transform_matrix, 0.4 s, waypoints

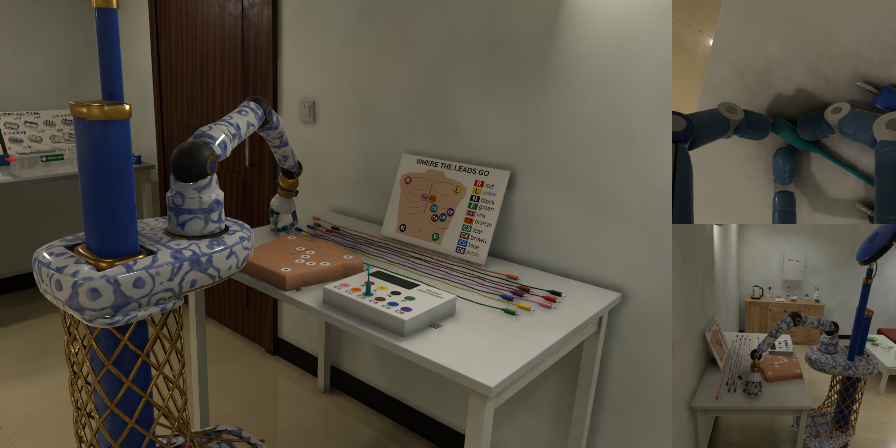R 601 321 7, 6 35 -93, -11 -93 -36, 22, tips 0 -19 132, 16 10 133, -16 10 132. Base. Camera -717 -1221 614, 70 66 -28, 69 -72 3
matrix: 0.992 -0.112 0.056 0.601 -0.125 -0.928 0.352 0.321 0.013 -0.357 -0.934 0.007; gripper: 0.022; thumb: 0.000 -0.019 0.132; index: 0.016 0.010 0.133; middle: -0.016 0.010 0.132
base: 0.000 0.000 0.000

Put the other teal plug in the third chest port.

matrix: 0.992 -0.101 0.077 0.601 -0.127 -0.823 0.554 0.320 0.008 -0.559 -0.829 0.006; gripper: 0.025; thumb: 0.000 -0.020 0.132; index: 0.017 0.010 0.133; middle: -0.017 0.011 0.132
